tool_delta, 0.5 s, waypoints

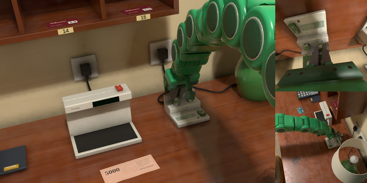R 79 543 969, -16 87 48, -95 0 -31, 13. Camera 619, -4 48 88, 100 8 0

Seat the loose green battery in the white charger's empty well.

R508500515500500500487
